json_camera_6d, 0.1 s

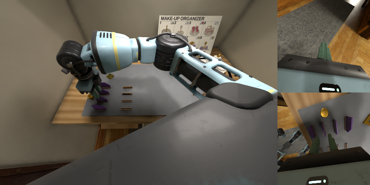R -207 2 465, 0 56 83, 1 -83 56, 28. L -125 866 502, 34 94 6, -91 35 -23, 0. Base. Head -25 56. Camera 1290, 0 -56 -83
{"right": {"position": [-0.207, 0.002, 0.465], "rotation": [-1.000, -0.006, 0.007, 0.009, -0.826, 0.564], "gripper": 0.028}, "left": {"position": [-0.125, 0.866, 0.502], "rotation": [0.238, -0.029, -0.971, -0.908, 0.348, -0.233], "gripper": 0.000}, "base": [0.000, 0.000, 0.000], "head": [-0.437, 0.977]}

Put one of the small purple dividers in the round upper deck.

{"right": {"position": [-0.210, 0.009, 0.475], "rotation": [-1.000, -0.001, -0.007, -0.003, -0.830, 0.558], "gripper": 0.028}, "left": {"position": [-0.124, 0.866, 0.502], "rotation": [0.238, -0.029, -0.971, -0.908, 0.348, -0.233], "gripper": 0.000}, "base": [0.000, 0.000, 0.000], "head": [-0.437, 0.977]}
